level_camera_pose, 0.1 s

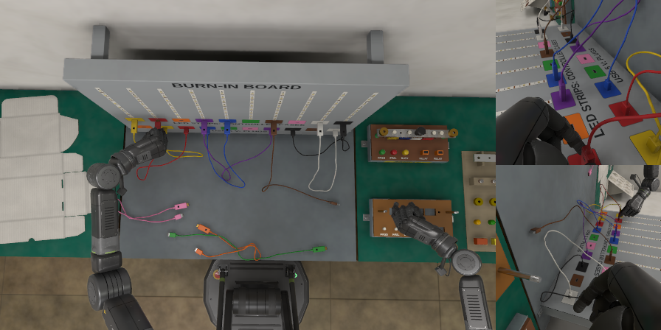R 485 1112 17, 1 59 81, -100 0 1, 16, tips 15 25 124, 15 69 125, 6 43 74, -10 40 66, -21 39 59. L -267 1089 243, 2 57 82, -100 -1 3, 5, tips 20 -32 124, 17 -58 125, 7 -45 62, -10 -44 55, -22 -42 51. Base. Camera 1275, 1 99 13, 100 -1 0
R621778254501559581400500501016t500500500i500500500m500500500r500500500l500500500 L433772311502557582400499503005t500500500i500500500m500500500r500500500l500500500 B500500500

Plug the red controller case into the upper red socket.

Rl500500499 L433772312501557582400497503000t501469486i506532483
